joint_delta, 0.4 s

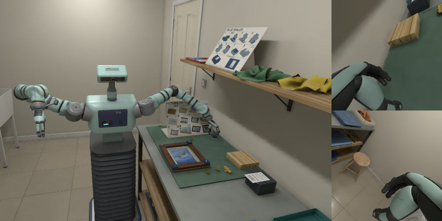R joints 65 119 -31 123 127 -79 57, 406 -356 1154, 0 0 -100, 100 3 0, 33, tips 13 17 105, 20 62 105, 6 62 105. L joints 94 147 -129 84 134 -30 -7, 122 762 915, 5 -5 -100, -64 -76 0, 43, tips 12 -11 104, 20 -67 106, 5 -67 106. Torso joints 220. Base. Camera 1503 -99 1635, -90 30 -33, 30 95 5

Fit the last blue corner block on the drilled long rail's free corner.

R501500503499502496501499t500500499m500500500 L718491417168657276310501t500500500i500500500m500500500 T499 B500500500
